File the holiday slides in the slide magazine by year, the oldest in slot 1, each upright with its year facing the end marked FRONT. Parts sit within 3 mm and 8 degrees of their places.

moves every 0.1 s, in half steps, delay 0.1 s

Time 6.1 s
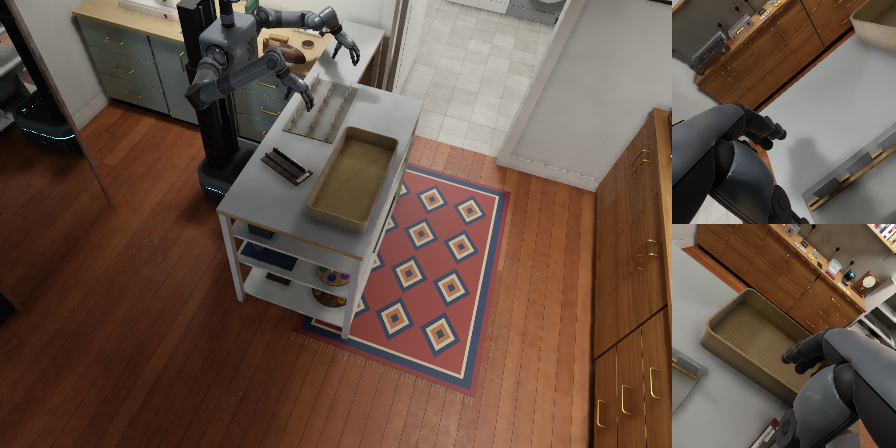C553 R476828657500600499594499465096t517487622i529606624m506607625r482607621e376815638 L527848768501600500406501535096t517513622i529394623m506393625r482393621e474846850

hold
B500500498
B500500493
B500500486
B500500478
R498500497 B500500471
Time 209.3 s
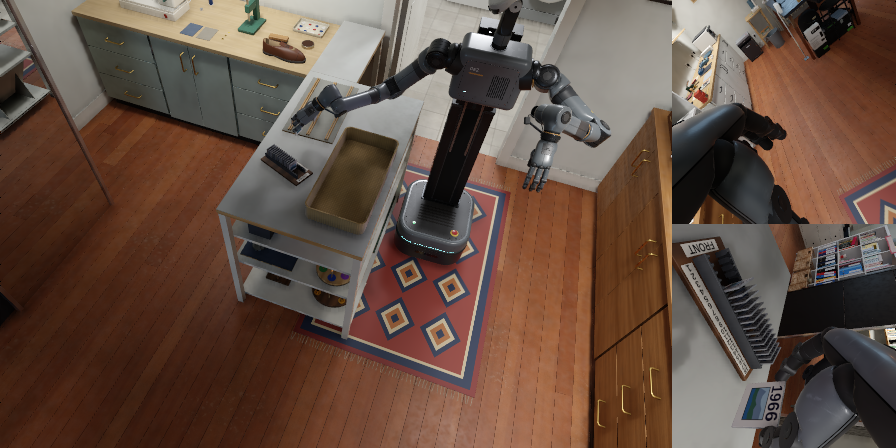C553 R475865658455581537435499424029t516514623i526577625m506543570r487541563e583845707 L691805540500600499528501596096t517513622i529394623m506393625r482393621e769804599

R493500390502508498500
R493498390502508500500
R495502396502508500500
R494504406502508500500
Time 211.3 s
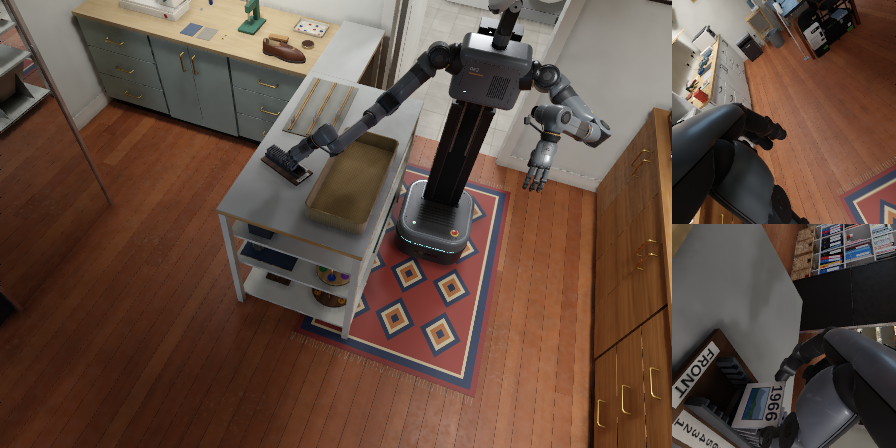C553 R472878616461581543427501432029t516514623i526577625m506543570r487541563e574838672 L691805540500600499528501596096t517513622i529394623m506393625r482393621e769804599

R504508504491500509500
R505512508491500509500
R505514508491500507500
R503522506492500505500
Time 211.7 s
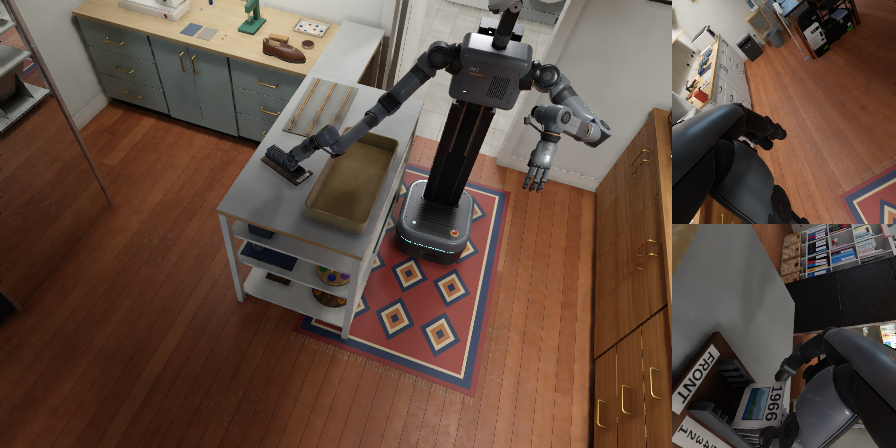C553 R473879617456581539427493432029t516514623i526577625m506543570r487541563e577841675 L691805540500600499528501596096t517513622i529394623m506393625r482393621e769804599

R502524502494500505500
R502520502
R500512502
hold
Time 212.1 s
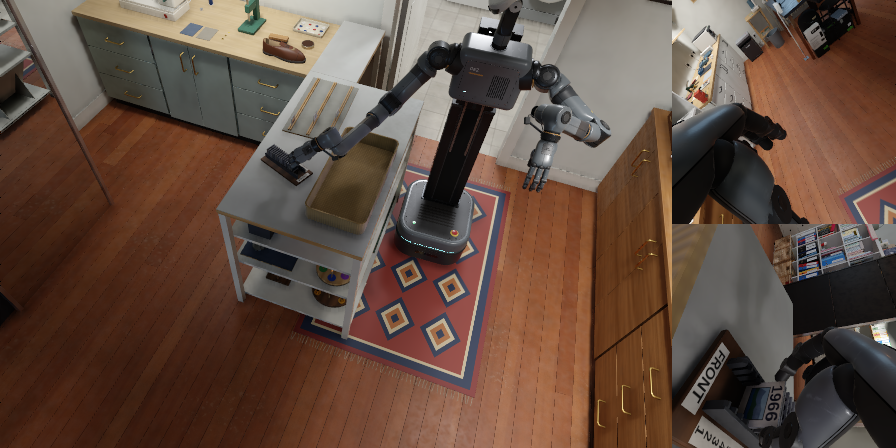C553 R473883617454581535427488432029t516514623i526577625m506543570r487541563e578843677 L691805540500600499528501596096t517513622i529394623m506393625r482393621e769804599

R500504500
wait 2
Rt501502500i500498500
Rt501500500i500500501
Rt500499500i500501500
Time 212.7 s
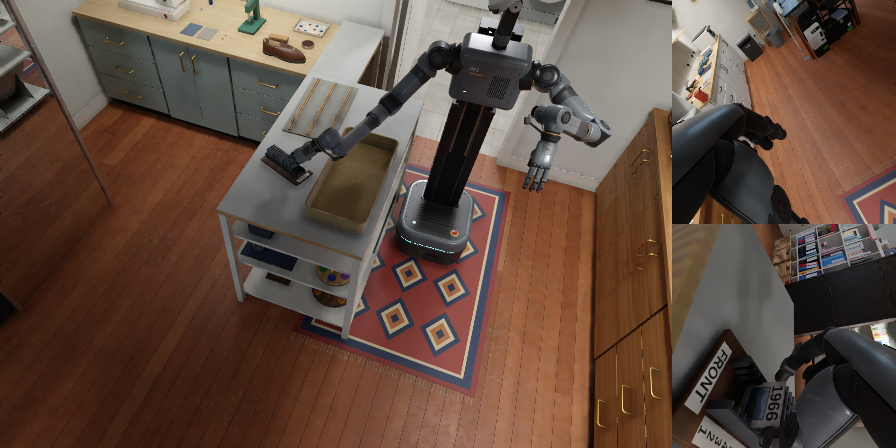C553 R473883617454581535427488432029t516514623i526577625m506543570r487541563e578843677 L691805540500600499528501596096t517513622i529394623m506393625r482393621e769804599

Rt500498500i500502500
Rt499497500i500502499
Rt500497500i500502500
Rt500498500i500502500m500500502r500500501
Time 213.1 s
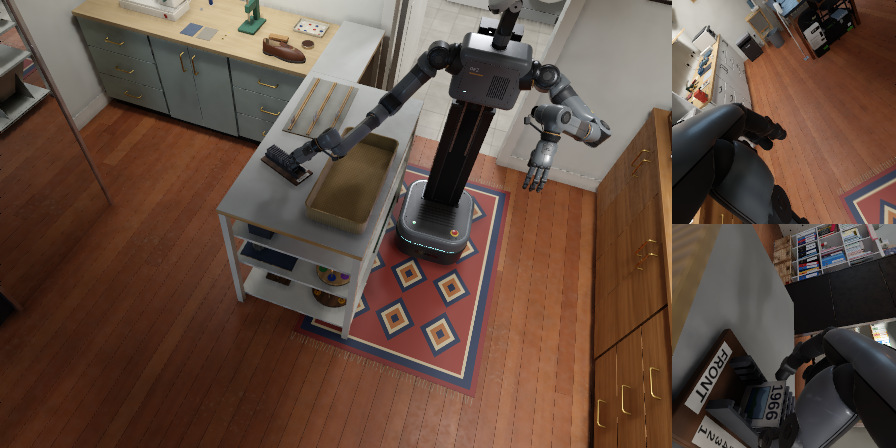C553 R473884617454581535427488432033t516512623i527579625m506543570r487541563e578843677 L691805540500600499528501596096t517513622i529394623m506393625r482393621e769804599

Rm500500503r500499503
R500492504i500501500m500500504
R503478510r500499503
R513472529
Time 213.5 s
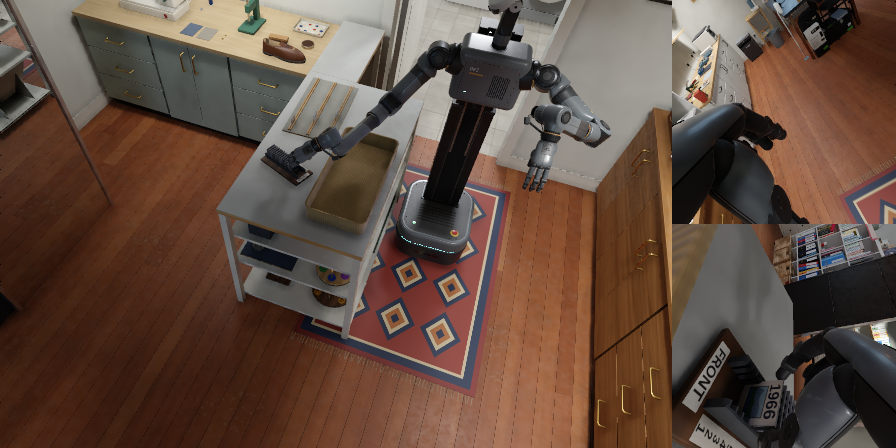C553 R473882618454581535427488432035t516511623i527581625m506543573r487540565e578843678 L691805540500600499528501596096t517513622i529394623m506393625r482393621e769804599

R528474555500498500500r500500501
R538484579500494500500
R544492592502490500500
R546500596502486500500m500500501
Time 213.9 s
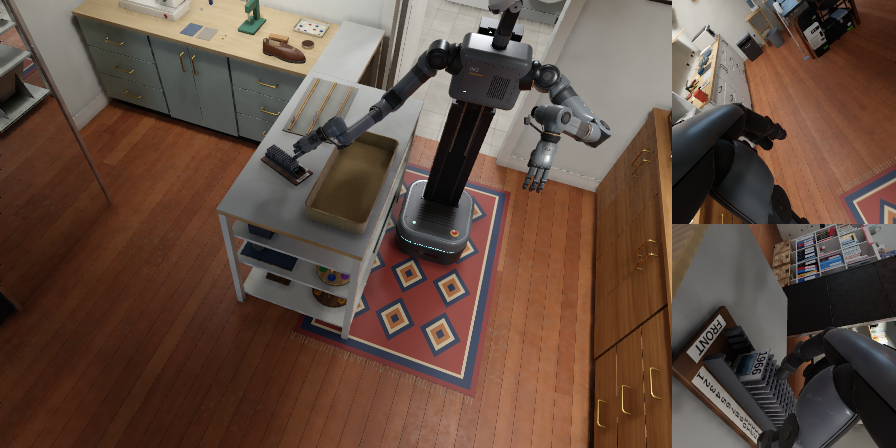C553 R480877631452581534430488430035t516511623i527582625m506543574r487540567e583847690 L691805540500600499528501596096t517513622i529394623m506393625r482393621e769804599

R546504596500486500500
R546504596500486498500
R546502596502486498500
R546502598502486500500
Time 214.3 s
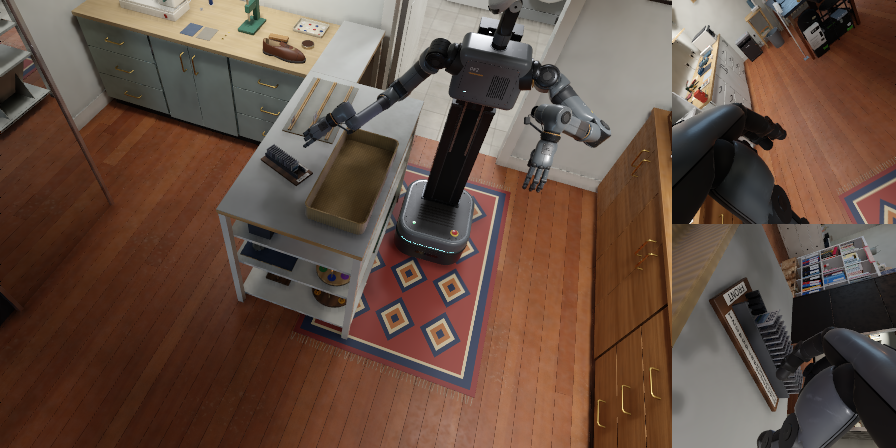C553 R490877651449581529438488423035t516511623i527582625m506543575r487540567e593849713 L691805540500600499528501596096t517513622i529394623m506393625r482393621e769804599

R546504598500488500500
R546504596500488498500
R546502596502486498500
R546502596502486500500
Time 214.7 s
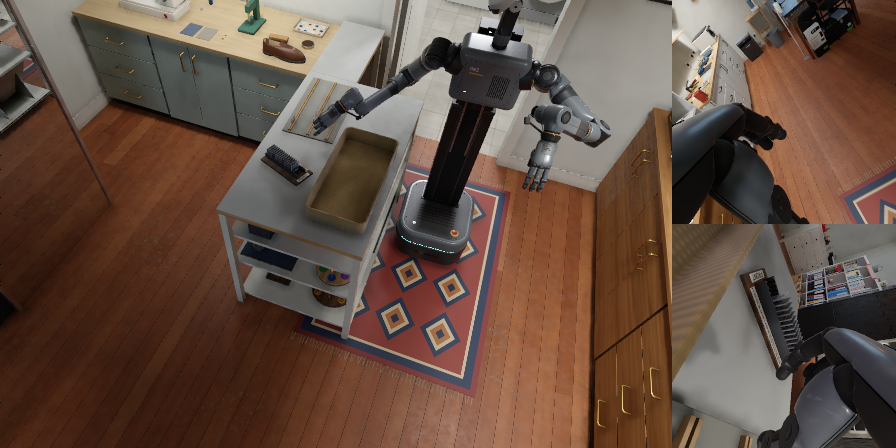C553 R500877672447581524446489417035t516511623i527582625m506543575r487540567e605843734 L691805540500600499528501596096t517513622i529394623m506393625r482393621e769804599

R546502596500486500500
R544502596500486500500
R544502596500488500500
R544504592500488498500
